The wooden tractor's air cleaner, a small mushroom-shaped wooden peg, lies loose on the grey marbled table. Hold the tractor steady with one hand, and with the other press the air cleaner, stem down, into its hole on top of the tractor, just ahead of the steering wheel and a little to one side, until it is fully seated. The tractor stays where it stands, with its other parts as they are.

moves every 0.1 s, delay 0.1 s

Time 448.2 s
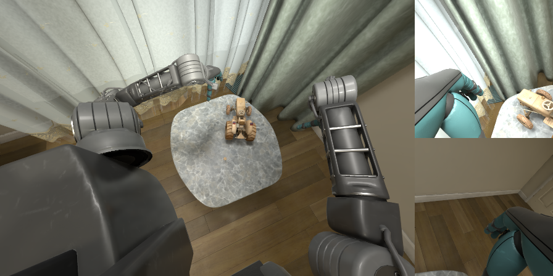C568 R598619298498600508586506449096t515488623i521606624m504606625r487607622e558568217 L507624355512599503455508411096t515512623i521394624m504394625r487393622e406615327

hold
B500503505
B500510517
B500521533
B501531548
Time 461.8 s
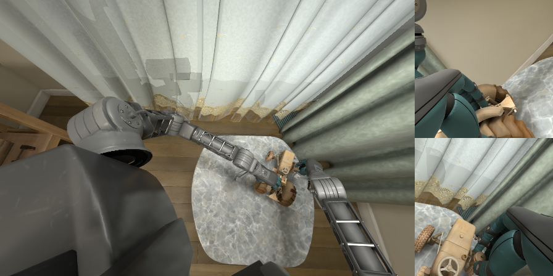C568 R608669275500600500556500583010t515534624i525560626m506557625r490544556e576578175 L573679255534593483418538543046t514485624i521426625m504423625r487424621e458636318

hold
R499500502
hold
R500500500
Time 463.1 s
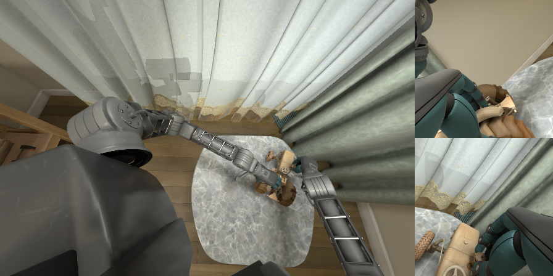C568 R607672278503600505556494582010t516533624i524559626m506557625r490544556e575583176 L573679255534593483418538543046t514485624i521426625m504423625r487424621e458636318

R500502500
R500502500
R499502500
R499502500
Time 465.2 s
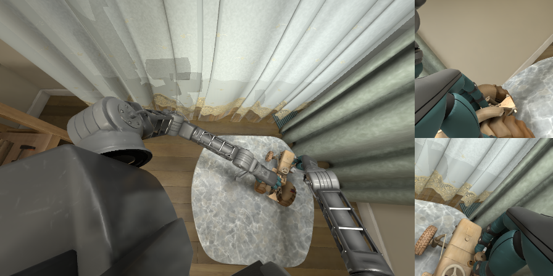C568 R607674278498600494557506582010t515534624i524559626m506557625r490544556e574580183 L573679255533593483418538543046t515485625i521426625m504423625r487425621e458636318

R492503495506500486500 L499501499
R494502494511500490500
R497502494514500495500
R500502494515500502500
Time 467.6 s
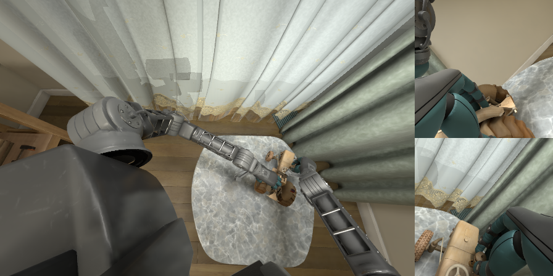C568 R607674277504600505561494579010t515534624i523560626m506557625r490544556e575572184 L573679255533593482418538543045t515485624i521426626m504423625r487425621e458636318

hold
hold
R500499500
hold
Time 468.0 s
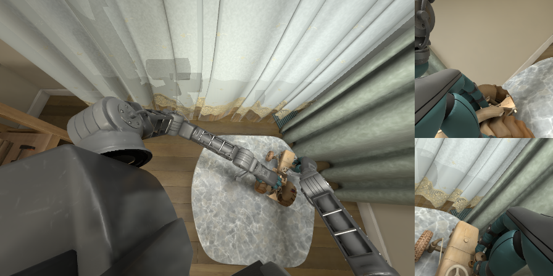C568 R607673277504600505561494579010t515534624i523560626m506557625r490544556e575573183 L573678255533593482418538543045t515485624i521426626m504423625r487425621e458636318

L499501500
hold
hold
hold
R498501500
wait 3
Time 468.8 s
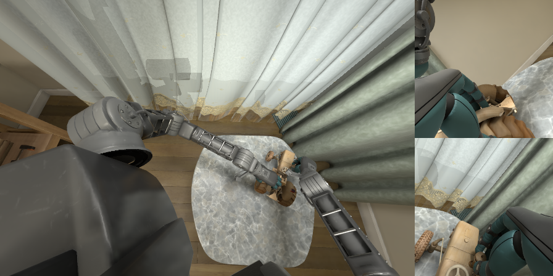C568 R607673277504600505561494579010t515534624i523560626m506557625r490544556e575573183 L573678255533593482418538543045t515485624i521426626m504423625r487425621e458636318

hold
R498499500
Re500503495
hold
hold
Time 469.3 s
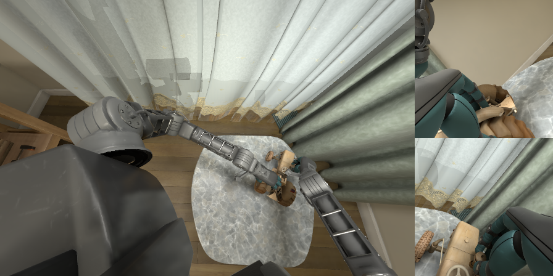C568 R606673277504600505561494579010t515534624i523560626m506557625r490544556e575574183 L573679255533593483418538543045t515485624i521426626m504423625r487425621e458636318

R499502501e500505498
Re500506497
R499502500
hold
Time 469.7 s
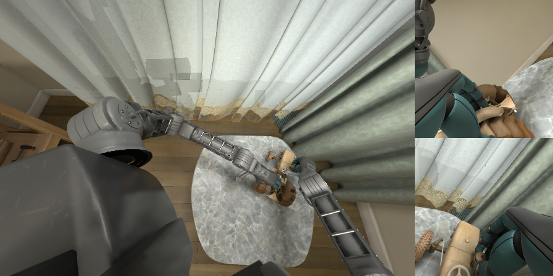C568 R606673277504600505561494579010t515534624i523560626m506557625r490544556e575576182 L573679255533593482418538543045t515484624i521426626m504423625r487425621e458636318

hold
Rt501516495 L499500500
hold
hold
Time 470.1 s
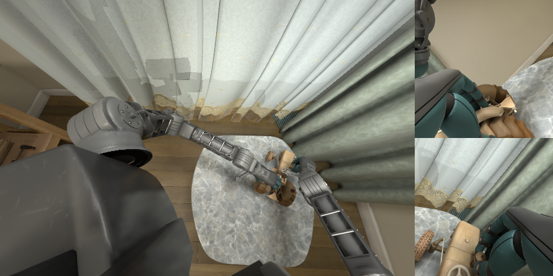C568 R606674277504600505561494579010t515534624i523559626m506557625r490544556e575576181 L573679255533593483418538543045t515484624i521426626m504423625r487425621e458636318

hold
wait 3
R499501500
R500502501498500502500
R502503502493500506500
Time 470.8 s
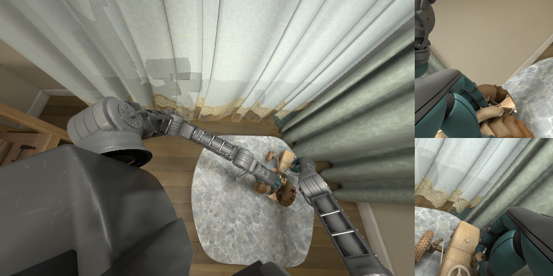C568 R606674277503600505561494579010t515533624i523559626m506557625r490544556e575576181 L573679255533593482418538543045t515484624i521426626m504423625r487425621e458636318

R501503504489500506500
R497503504490500498500
R494503501495500490500
R492503497502500486500
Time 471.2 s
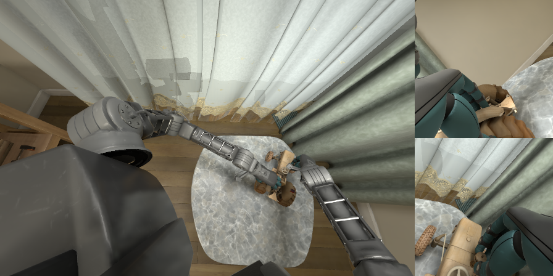C568 R606674278502600492561505579010t514533624i523559626m506557625r490544556e573572190 L573679255533593483418538543045t515484624i521426626m504423625r487425621e458636318

R493503495508500487500
R496503494513500492500 Lt501480496m500507498r501504500
R498502494515500498500
R501502494514500505500
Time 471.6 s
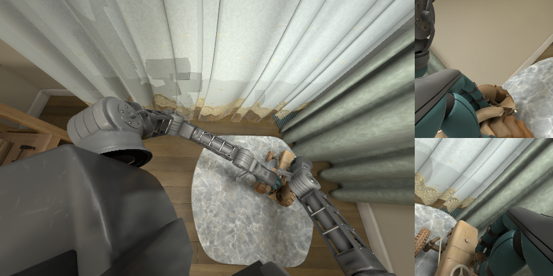C568 R605674277517598506561485578010t514533624i523559626m506557625r490544556e575575184 L573679255533593482418538543045t515484624i521426625m504423625r488425622e458636318

R503502495511500511500
R505502497505500515500
R504502500499500516500
R502503504492500512500t503516495
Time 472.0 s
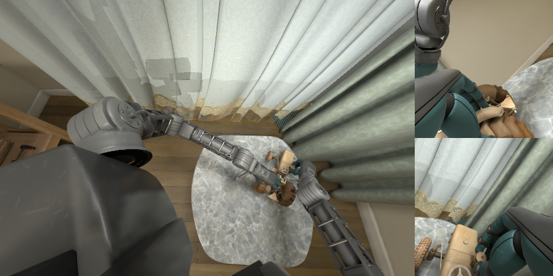C568 R606674277501599517564486576010t514533624i523559626m506557625r490544556e576578177 L573679255533593482418538543045t515485624i521426625m504423625r488425622e458636318

R501502505487500505500
R498502505486501497500
R494503502489501491500m501496499
R493504498497501489500
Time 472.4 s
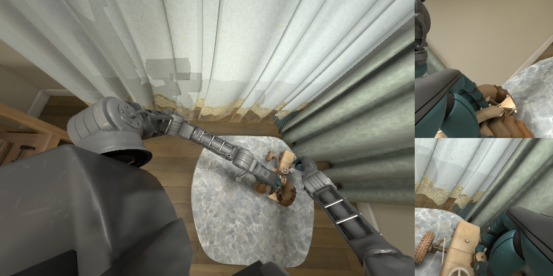C568 R607674278496600503565501576010t515533624i523559626m506557625r490544556e571564195 L573679255534593483418538543045t514484624i521426625m504423625r488425622e458636318

R494503496504500491500
R497503496505500498500
R499503498503500503500
hold
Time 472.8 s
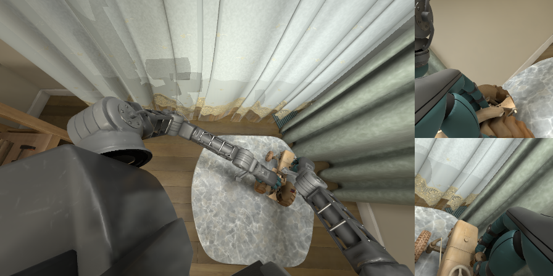C568 R606674277506600504565493575010t515533624i523559626m506557625r490544556e573567191 L573679255533593482418538543045t515485624i521427625m504424625r488425622e458636318

hold
hold
R499499500
R500498501e500499498
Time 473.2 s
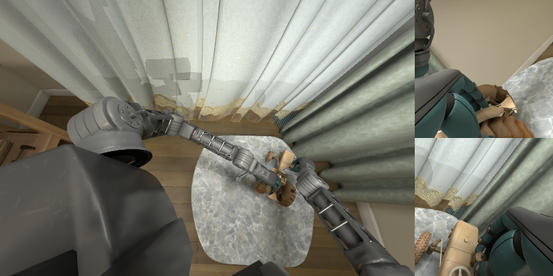C568 R606674277505600505565493575010t515533624i523559626m506557625r490544556e573567190 L573679255533593482418538543045t515484624i521427625m504424625r488425622e458636318

Re500500498
R499498500 L498501500e499500500
Le499502501
hold
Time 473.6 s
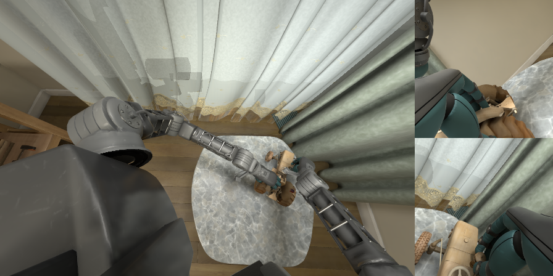C568 R606674277504600505565494575010t515533624i523559626m506557626r490544556e573567190 L573679255534593482418538543045t515484624i521426625m504423625r488425622e458635318

Lt502480497m500506499r500505499
hold
R500499501500500501500
R501500500500500504500
R501501499501500507500
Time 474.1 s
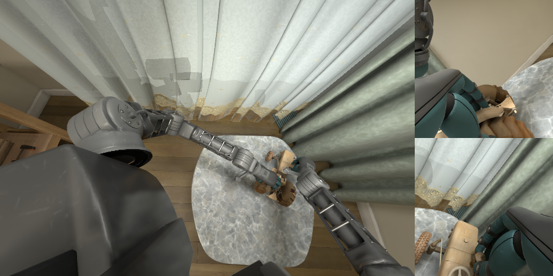C568 R606674278504600505565494575010t515533624i523559626m506557626r490544556e574567190 L573679255533593482418538543044t515484624i521426625m504423625r487425622e458635318

R501503499501500508500
R501503499501500508500
R500504499500500505500
hold
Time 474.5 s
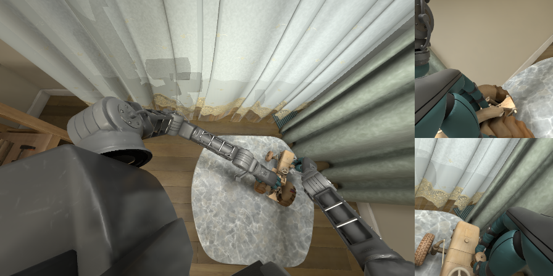C568 R607674277493600506566500575010t515533624i523559626m506557625r490544556e572564194 L573679255533593482418538543044t515484624i521426625m504423625r487425622e458635318

hold
L499501500
hold
hold
R499500500500500500500t501509498i499493498m500498499
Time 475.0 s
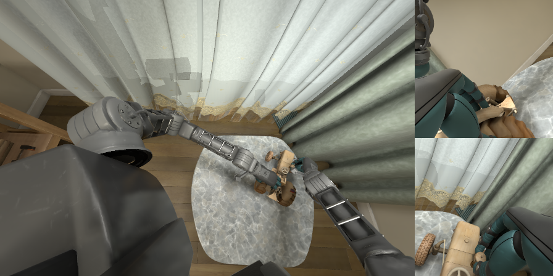C568 R607675278492599506566501575010t515533624i523559626m506556625r490544556e571563196 L573679255533593482418538543044t515484624i521426625m504423625r487425622e458635318

Rt500501500i500499500m500499500
Rt500498500i500502500m500502500
Rt500496500i499504500m500505500
R498501500t500494499i500508499m500511500r500499502
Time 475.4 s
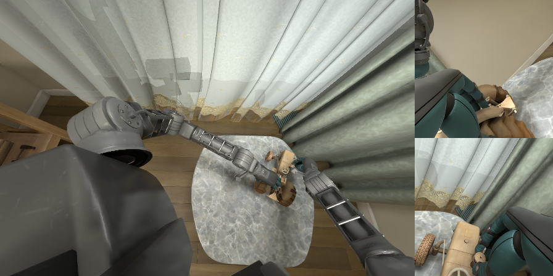C568 R607674278492599506566501575012t515531625i524560626m506556625r490544556e571563196 L573679255533593482418538543044t515484624i521427625m504423625r487425622e458635318

Rm500510500r500499505
Rt500498500i500503500m500505500r500499505
Rr500499505
R499500500499500499500t500501500i500499500r500499505
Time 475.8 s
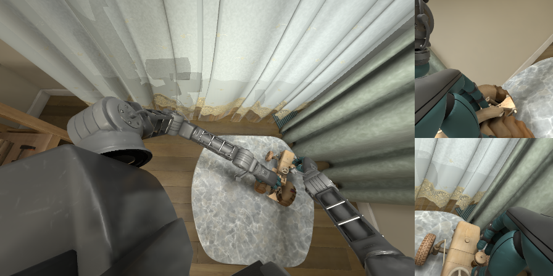C568 R607674278492599506566501575027t515525624i523568625m506567625r490542560e571563195 L573679255533593483418538543044t515484624i521426625m504423625r487425622e458635318

R498500500497500497500r500499504
R497499501496500496500r500499503e501502498 L498501500
R497497503496500495500
R499496502497500496500
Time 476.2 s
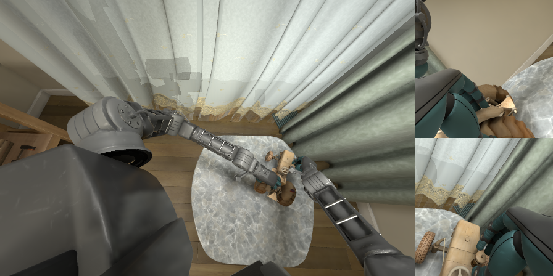C568 R606674278496600503566501575026t515526624i523567625m506567625r490541565e572564195 L573679255533593483418538543044t515484624i521426625m504423625r487425622e458635318

R499498502498500498500
Re500501499
hold
hold
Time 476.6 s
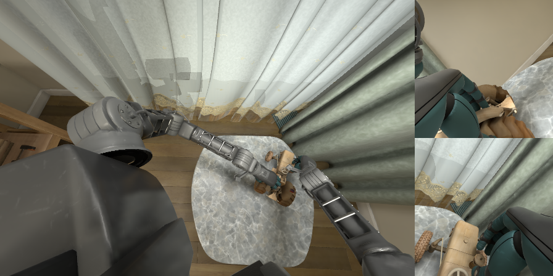C568 R606673278500600499566501575026t515526624i523567625m506567625r490541566e571563196 L573679255533593482418538543044t515484624i521426625m504423625r487425622e458635318

hold
hold
R499500499
R499499499e502501494
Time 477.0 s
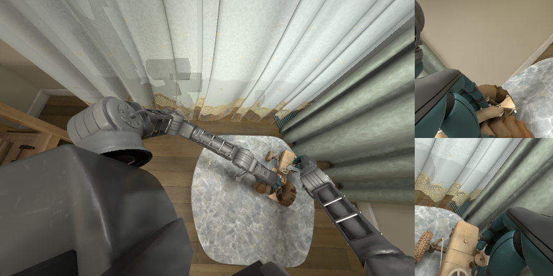C568 R606672278499600499566501575026t515526624i523567625m506567625r490541566e571563195 L573678255533593482418538543044t515484624i521426625m504423625r487425622e458635318

hold
R500500500
hold
hold
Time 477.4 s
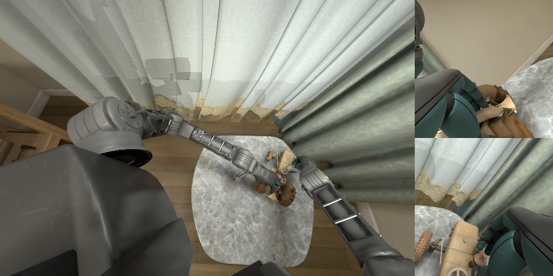C568 R606673278499600499566501575026t515526624i523567625m506567625r490541566e572564194 L573679255533593482418538543044t515484624i521426625m504423625r487425622e458635318

Rt500504500i500495500m500495500
hold
Rt500504500i500495500m500495500
Rt500504500i500495500m500495500
Rt500504500i500495500m500495500
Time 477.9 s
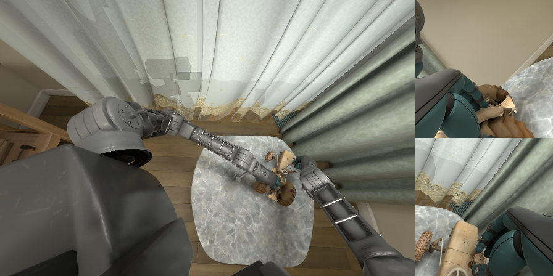C568 R606673278499600499566501575017t515530624i523562625m506562625r490541566e572564194 L573679255533593482418538543044t515484624i521426625m504423625r487425622e458635318

Rt499504500i500494500m500495500
Rt499499500i500499500m500495500
Rt500501500i500498499m500499500
Rt501506499i499496499m500499499
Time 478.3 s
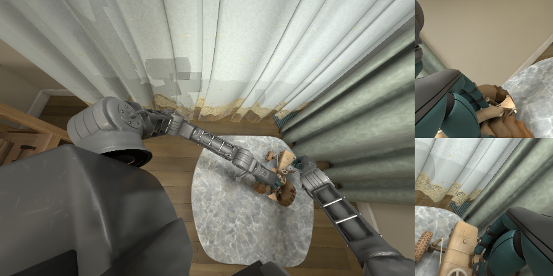C568 R606673278499600500566501575010t515532625i524558626m506557626r490541566e572564194 L573679255533593482418538543044t515484624i521426625m504423625r487425622e458635318

Rt501509497i499495498m500498498r500500497
Rt501508498
Rt501507498i499495498m500496498r500500497
Rt500504499i500496499r500500497
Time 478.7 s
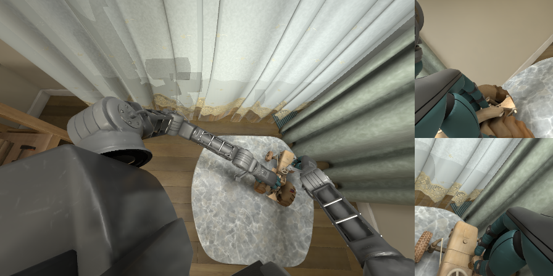C568 R607673278499600500566501575003t516538623i523555625m507556625r490541563e572564194 L572679255533593482418538543044t515484624i521427625m504423625r487425622e458635318

Rt500505499
Rt500506498m499496498r500500497
Rt500508497i499497499m499495498r500501497
R500503499500500502500
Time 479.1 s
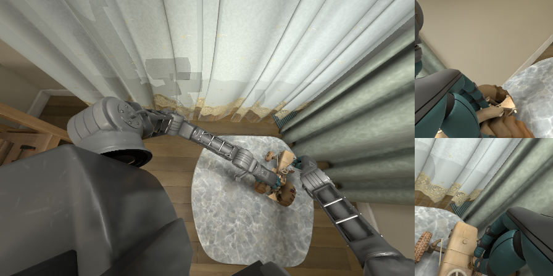C568 R607673278499600500566501575001t516538623i524553624m507556625r490541560e572564194 L572679255533593482418538543044t515484624i521426625m504423625r487425622e457635318

R501503499500500504500r500501498
R501504498500500504500
R501504498501500504500r500501498
R500504498500500503500
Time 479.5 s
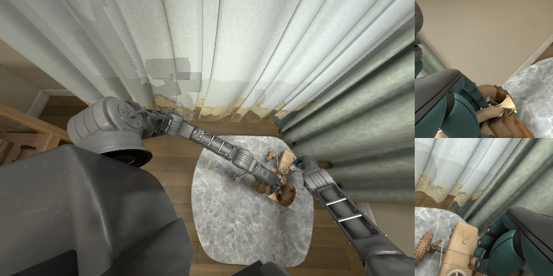C568 R607673278495600500566503575001t515538623i523553624m506556625r490542557e572563195 L572679255533593482418538543044t515484624i521426625m504423625r487425622e457635318

hold
hold
hold
R499505498t501510497i499496499m500494498
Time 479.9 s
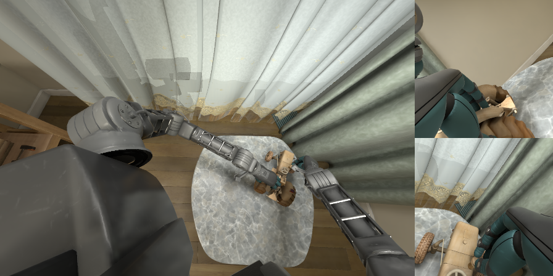C568 R607673278493600500565504576001t515538623i523553624m506556625r490543556e571563195 L573679255533593482418538543044t515484624i521426625m504423625r487425622e458635318

R499507497
R498508497 Lt502480496i500512498m500505499r501506498
R497509497t501511496
R497510496
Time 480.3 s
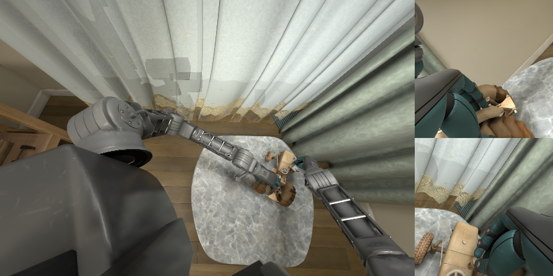C568 R607673278493600501565504576001t516538623i523552624m506555625r490543556e571564195 L573679255533593482418538543044t515484624i521426625m504423625r488425622e457636318

hold
R497510496
hold
hold
R497511496
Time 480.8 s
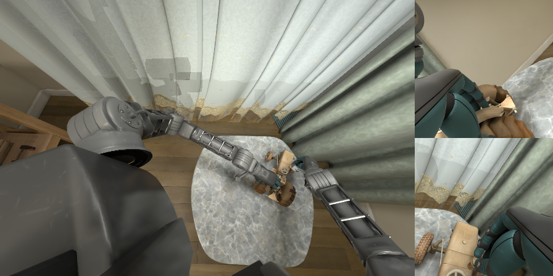C568 R607673278493600501565504576001t516538623i523552625m506555625r490543556e571564195 L572679255533593482418538543044t515484624i521426626m504423625r488425622e457635318

hold
hold
Rt501513495i499495497m499493496
R496513495t502517494i498493497m499492496 Lt503480496r500505499
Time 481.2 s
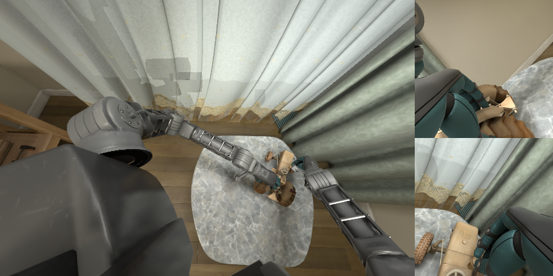C568 R607673278493600501565504576001t516538623i523552624m506555625r490543556e571564195 L573679255533593482418538543044t515484624i521426626m504423625r488425622e457635318

R495515494t502518493m499492495
R495516494m500492496
R494517494
R494517493
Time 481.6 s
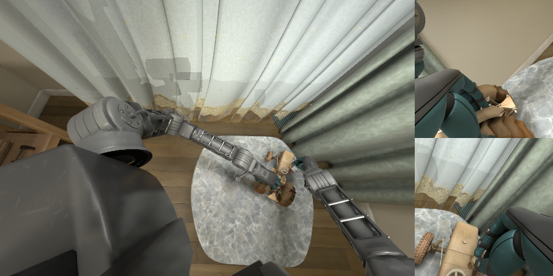C568 R607673278493600501565503576000t516538623i523553624m505554625r490543556e571564195 L573679255533593482418538543044t515484624i521426626m504423625r488425622e457635318

hold
R493518493
hold
hold
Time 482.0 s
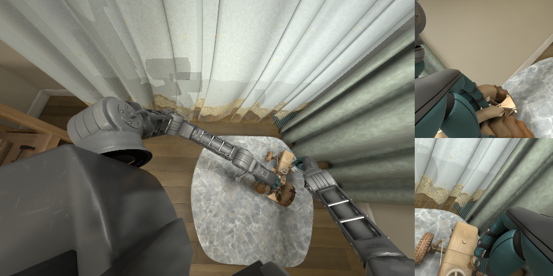C568 R607673278494600502565503576000t516538623i523553624m506554625r490543556e572564194 L572679255533593482418538543045t515484624i521427626m504423625r488425622e457635318

hold
R493519493
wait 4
R493520493t502522491i498490496m500490495
R493522492t502523490i497489495m500489494
R492523492
